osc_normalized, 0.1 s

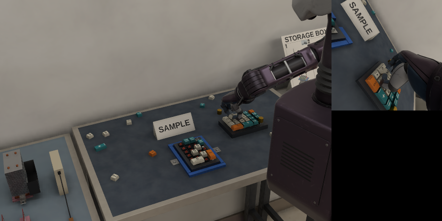R 502 -234 47, 3 -18 -98, 100 -3 4, 6, tips 15 25 91, 15 50 92, 6 37 57, -8 35 50, -18 33 46. Base. Camera -265 585 758, 69 -50 -52, -60 -80 -4

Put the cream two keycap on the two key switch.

[-0.048, 0.168, -0.004, 0.004, 0.000, -0.057, 1.00, 0.000, 0.000, 0.000, 0.000, 0.000, 0.000, 0.000, 0.000, 0.000, 0.000, 0.000, 0.000, 0.000, 0.000, 0.000, 0.000, 0.000, 0.000]
